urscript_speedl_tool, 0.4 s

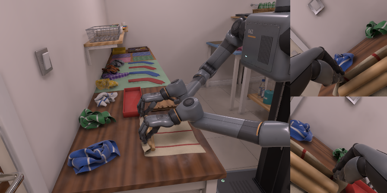R -51 466 833, -49 87 -3, -87 -49 -7, 0, tips 15 40 124, 24 49 124, 6 50 125, -13 48 121. L -37 464 633, -49 87 -5, 87 49 7, 0, tips 15 -40 125, 24 -52 125, 6 -50 125, -13 -48 121. Base. Camera 1325, -3 41 91, 100 8 0

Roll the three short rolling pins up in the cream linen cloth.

speedl(in_tool([0.000, -0.023, -0.014, -0.17, -0.01, 0.00]), a=5) # right
rq_move(255) # right
set_thumb([0.000, 0.000, 0.000]) # right
set_index([0.000, 0.000, 0.000]) # right
set_middle([0.000, 0.000, 0.000]) # right
set_ring([0.000, 0.000, 0.000]) # right
speedl(in_tool([0.002, 0.023, -0.014, 0.16, 0.01, 0.01]), a=5) # left
rq_move(255) # left
set_thumb([0.000, 0.000, 0.000]) # left
set_index([0.000, 0.000, 0.000]) # left
set_middle([0.000, 0.000, 0.000]) # left
set_ring([0.000, 0.000, 0.000]) # left
set_base([0.000, 0.000, 0.000])
